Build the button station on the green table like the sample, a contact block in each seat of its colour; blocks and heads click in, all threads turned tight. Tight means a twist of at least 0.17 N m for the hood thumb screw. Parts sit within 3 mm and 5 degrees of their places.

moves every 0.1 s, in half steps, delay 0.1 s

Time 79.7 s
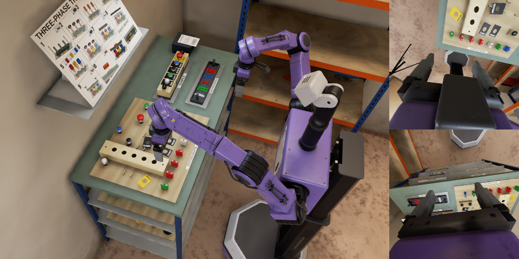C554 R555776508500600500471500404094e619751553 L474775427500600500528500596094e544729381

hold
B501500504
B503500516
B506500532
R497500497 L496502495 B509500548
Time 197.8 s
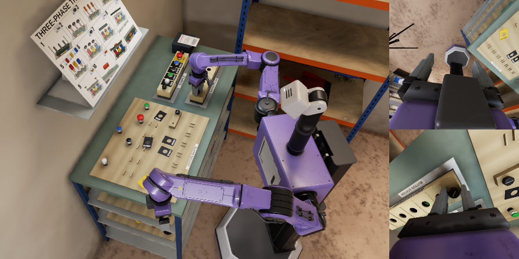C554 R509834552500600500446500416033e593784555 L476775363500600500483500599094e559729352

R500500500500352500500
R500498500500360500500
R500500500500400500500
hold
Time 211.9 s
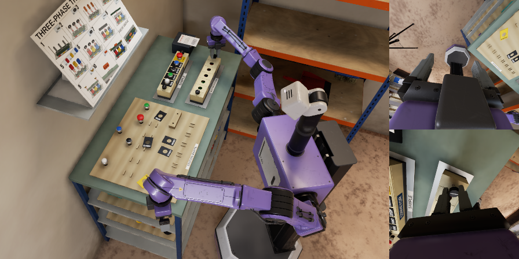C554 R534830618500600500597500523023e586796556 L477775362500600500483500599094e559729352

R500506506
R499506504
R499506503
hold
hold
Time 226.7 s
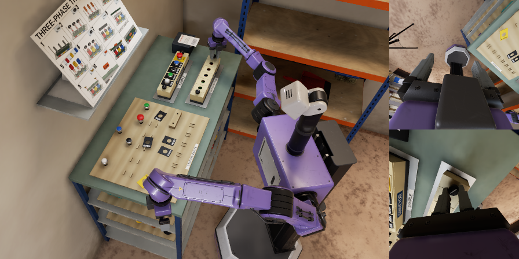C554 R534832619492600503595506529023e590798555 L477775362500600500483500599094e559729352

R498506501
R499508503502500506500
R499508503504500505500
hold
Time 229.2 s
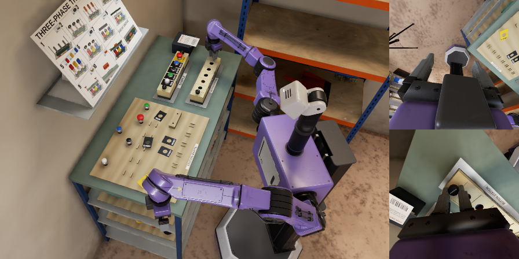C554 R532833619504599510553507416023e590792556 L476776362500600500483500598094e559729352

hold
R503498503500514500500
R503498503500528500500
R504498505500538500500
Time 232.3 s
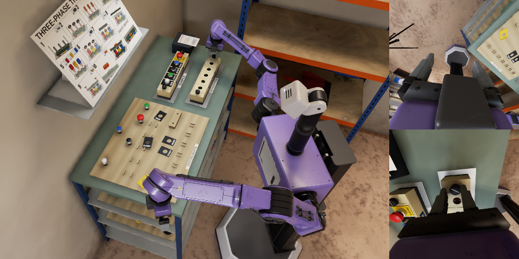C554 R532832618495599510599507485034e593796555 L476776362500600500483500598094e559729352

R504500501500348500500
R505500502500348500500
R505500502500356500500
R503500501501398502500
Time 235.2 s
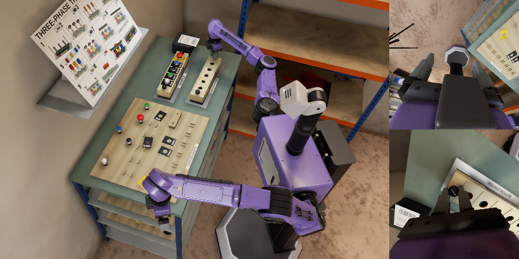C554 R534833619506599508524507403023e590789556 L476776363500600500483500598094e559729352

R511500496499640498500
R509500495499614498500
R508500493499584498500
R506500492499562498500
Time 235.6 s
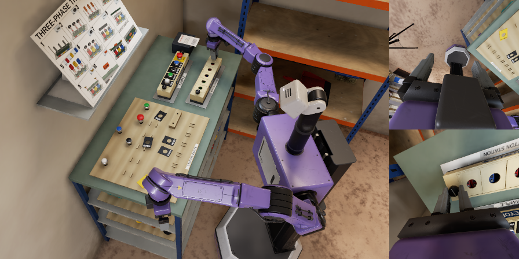C554 R535833620510599501447507415023e585786556 L476776363500600500483500599094e559729352

R506500492499552498500
R503500490499548498500 L502500495
R501500489499548498500 L502500493
R501500489499548498500
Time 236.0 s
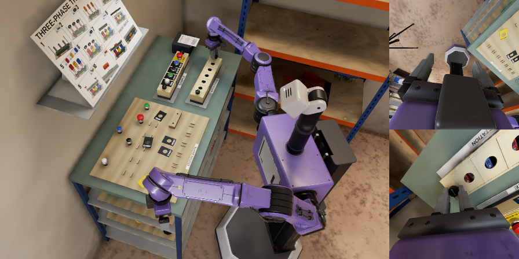C554 R535833620510599498422507438023e584785557 L476776363500600500483500599094e559729352

R501500489499548498500
R500500487497546499500
R498500488497546499500
R500500487497548499500
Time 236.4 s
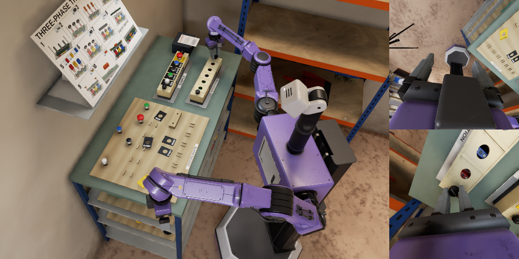C554 R535833620509599495408507462023e583784557 L476775363500600500483500599094e559729352

R498500488497554499500
R495500487497578499500 L499502496
R495500487497608499500
R493500486498630501500
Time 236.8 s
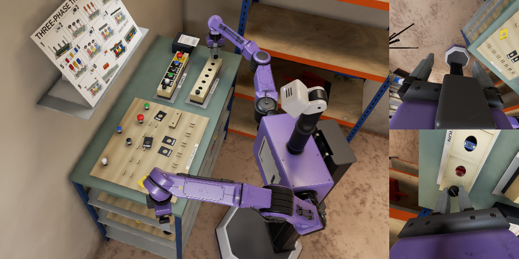C554 R536833620507599493400507494023e582783557 L477775363500600500483500598094e559729352

R491500486498640501500
R487500488498644501500e522490497 L498502494
R485500488496636501500
R485500488497598503500
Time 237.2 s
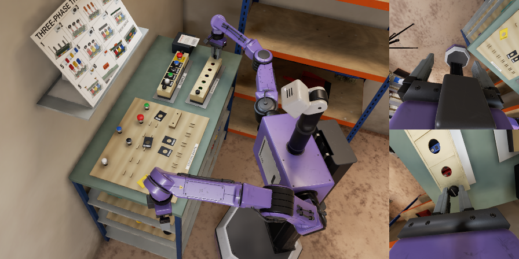C554 R536833619500600490425506566023e585781556 L477775363500600500483500599094e559729352

R483500489497552503500
hold
hold
R487500492
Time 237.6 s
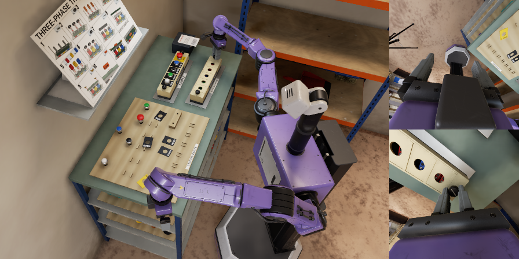C554 R536833619496600491460506591023e587780556 L477775363500600500483500599094e559729352

hold
hold
hold
R497500497500500500500
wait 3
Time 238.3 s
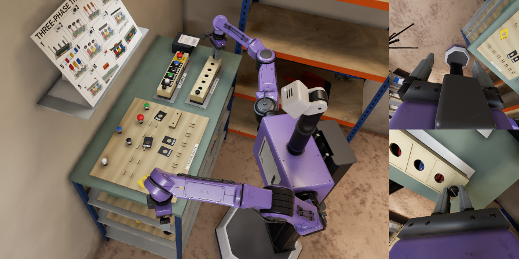C554 R536833619496600492461506592023e587780556 L477775362500600500483500598094e559729352

R497500499500500500500
hold
hold
hold
R500500500500500500500
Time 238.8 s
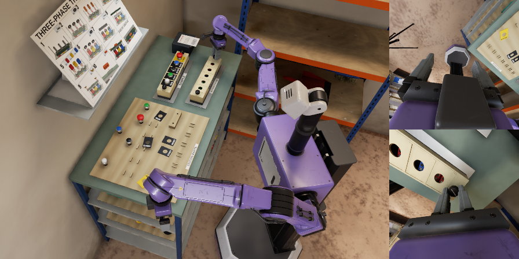C554 R536833619496600492461506592023e587780556 L477775362500600500483500598094e559729352

hold
R500500500
hold
R499500498498494501510
R496500495497452503500
R491500493496404501500
R491500493496368501500
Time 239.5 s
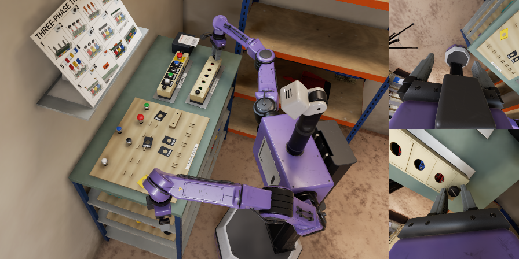C554 R536833619496600491455506589033e587780556 L476776362500600500483500598094e559729352

R496500495498354501500
R501500497500350500500
R504498501500350500500
R503498501500348500500
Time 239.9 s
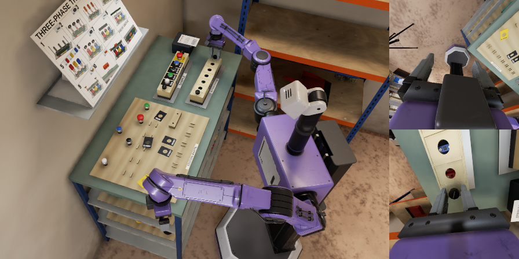C554 R535833618504599489405507531033e583782556 L476776362500600500483500598094e559729352

R503498501500348500500
R501500502500348500500e517518500
R501500504502350499500
R499500504500350500500
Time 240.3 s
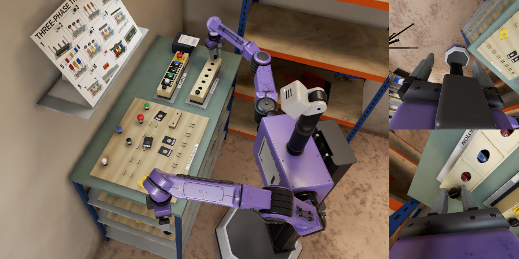C554 R535833618510599496416507446033e584784556 L476776362500600500483500598094e559729352

R501500504500350500500
R499500503500350500500
R499500503500350500500
R496500501500348500500e528532495
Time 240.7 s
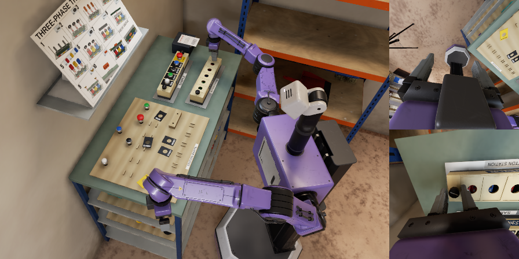C554 R535833619509599506488507401033e588788556 L476776362500600500483500598094e559729352

R496500501502348499500
R496500501502348499500
R498500501502350499500
R497498499500350500500e507534495 L501500497
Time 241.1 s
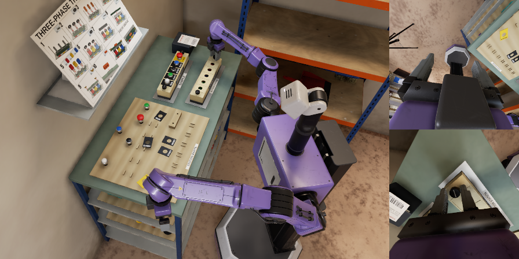C554 R535833619502599511569507428033e593793555 L476776362500600500483500598094e559729352

R497500497500348500500
R495500498500348500500
R497500497500348500500
R497500497500350500500
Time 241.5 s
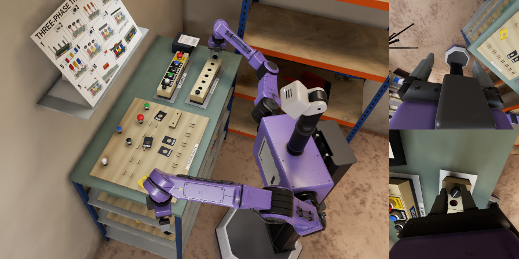C554 R534833619493599508600507507033e593798555 L477776362500600500483500598094e559729352

R499500496500354500500e473514501
R499500498500392500500
hold
R500500500500478500500 L500500500
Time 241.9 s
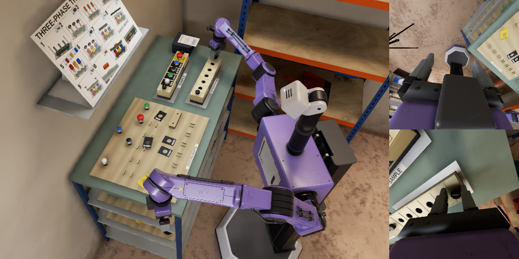C554 R534833619489599500563507577033e590800555 L477776362500600500483500598094e559729352

hold
hold
hold
R500498500500550500482
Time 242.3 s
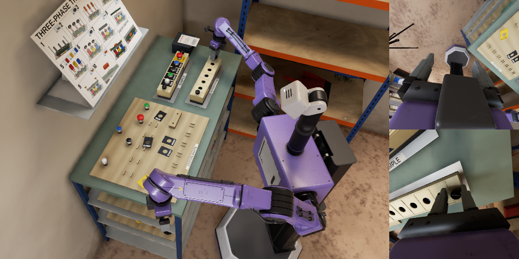C554 R534833619489599499555507583033e589800555 L477776362500600500483500598094e559729352

R501498502500598500500
R497498499501636502500
R500498500500648500500e519488500
R497498499500652500500
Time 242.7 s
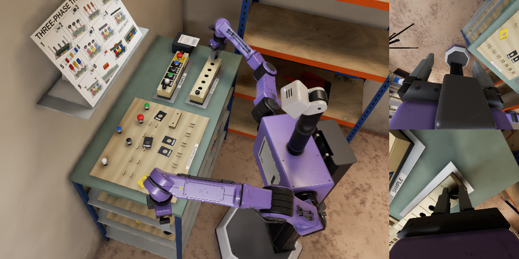C554 R534833619490599504585507553023e592799555 L477775363500600500483500599094e559729352

R497498499501652502500
R497498499501652502500
R497498499501652502500
R497498499501652502500e485472505
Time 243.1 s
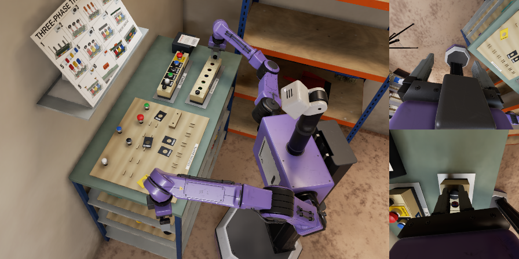C554 R535833620497599511595506469023e594796555 L477775362500600500483500599094e559729352

R497498499501652502500
R497498497501654502500
R497498497501654502500
R497498497501654502500
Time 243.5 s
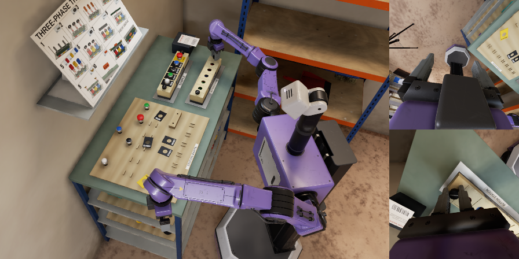C554 R536833619506599509537506407023e591791556 L477775362500600500483500598094e559729352

R499498498502652499500 L498500501
R499498498502652499500
R497498499502652499500
R497498499502654499500
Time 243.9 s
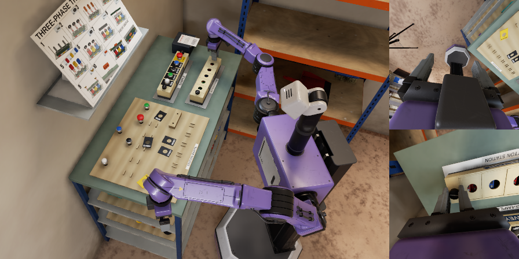C554 R535833618511599501452506413023e586786556 L477775362500600500483500598094e559729352

R497498499502654499500
R497498499502654499500e491492499
R497498499502652499500
R498498501502652499500
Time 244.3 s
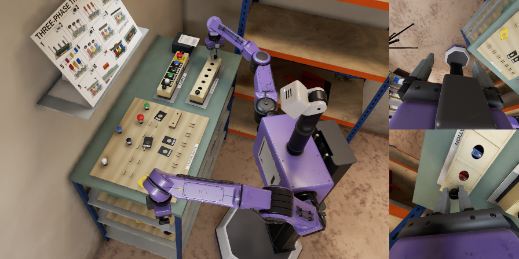C554 R535833618508599492402506482023e582783556 L476776362500600500483500598094e559729352

R498498501501652497500
R498498501499652498500
R500498500499644498500
R502498499499604498500
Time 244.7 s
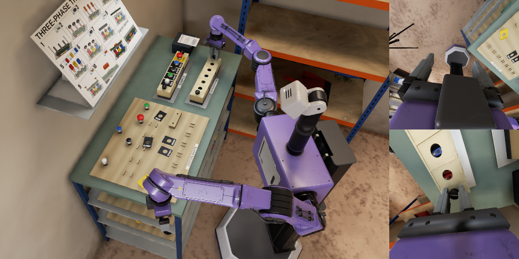C554 R534833618499599489424506564023e584781556 L476776362500600500483500598094e559729352

hold
hold
R503498497
hold
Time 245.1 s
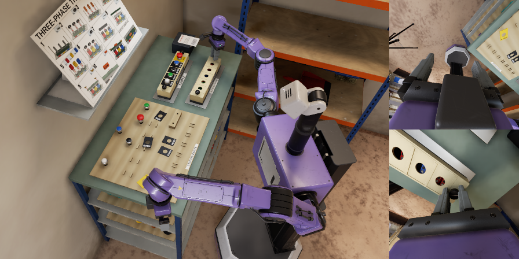C554 R534833618494599490460506591023e587779556 L476776363500600500483500598094e559729352

hold
R501498497500500500500
hold
hold
L501500497
R501498497500500500500
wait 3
R503498497499448498510
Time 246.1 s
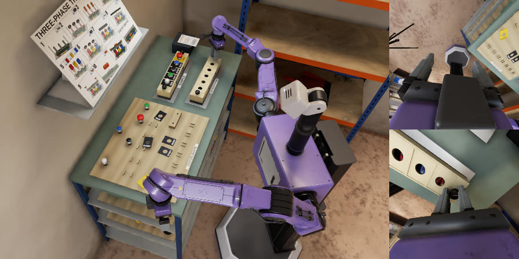C554 R534833618494599491461506592023e587779556 L476775362500600500483500598094e559729352

R505498496499400498500
R505498496499362498500
R504500499500352500500
R503500501500350500500
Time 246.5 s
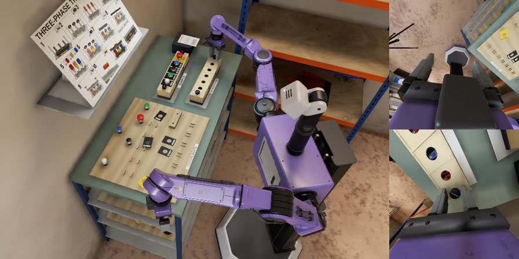C554 R534833618500599489419507558033e584781556 L477776362500600500483500598094e559729352

R505500502500350500500
R504500501500350500500
R503500501499350498500
R503500503500350500500
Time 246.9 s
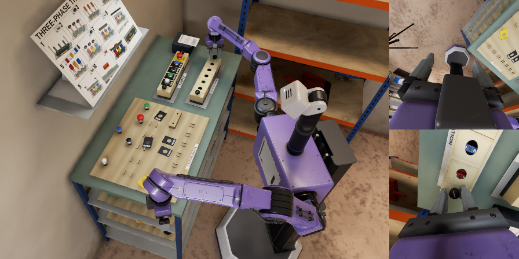C554 R535833618508599493403506475033e583783556 L476775362500600500483500598094e559729352

R501500504500350500500e522522501
R501500504500348500500
R499498504500348500500
R499498503500350500500
